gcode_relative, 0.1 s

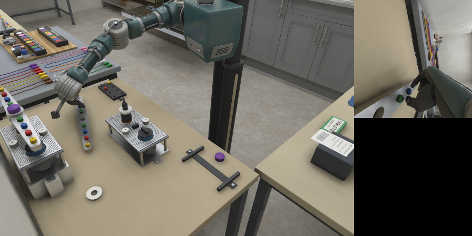R 617 -79 834, -48 -33 -81, 55 -83 2, 13, tips 15 27 124, 15 66 125, 6 44 75, -9 40 66, -21 39 59. Base. Camera 666 937 1458, -36 -71 -60, -89 46 -1

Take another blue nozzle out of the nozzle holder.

G91 G1 X-0.3 Y0.0 Z-0.1 A0.0 B0.0 C0.0 S12.7
